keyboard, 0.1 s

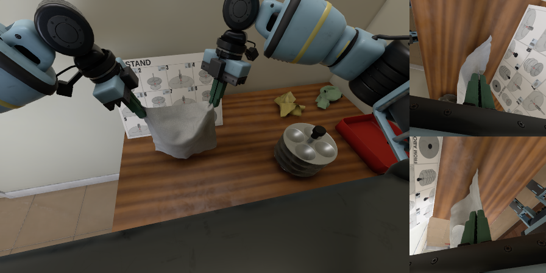R 27 305 348, -23 94 -25, 73 0 -68, 2. L -170 304 306, 26 96 6, -20 0 98, 2. Base. Camera 563, 0 80 60, 100 0 0

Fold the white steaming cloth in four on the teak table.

R> d1 f1 w3 x2 L> a3 w2 z2
